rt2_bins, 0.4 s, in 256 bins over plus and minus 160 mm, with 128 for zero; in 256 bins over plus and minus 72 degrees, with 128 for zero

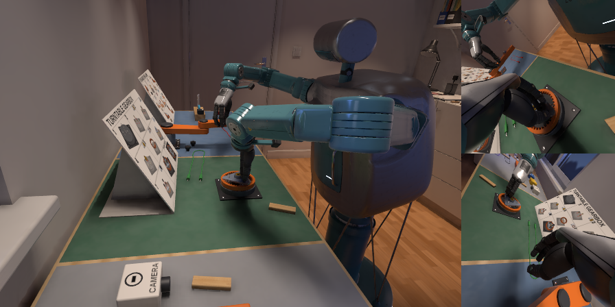R 501 -249 133, 0 0 -100, 63 78 0, 17, tips 15 31 125, 24 62 125, 6 63 125. L 476 83 68, 0 1 -100, 21 98 1, 16, tips 17 -30 124, 24 -61 125, 6 -62 125. Base. Camera 658 799 440, -17 -91 -38, -99 17 5

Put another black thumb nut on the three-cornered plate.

0 128 128 128 128 128 128 210 128 128 128 128 128 128 128 128 128 128 128 128 128 128 45 253 127 129 128 128 128 128 128 128 128 128 128 128
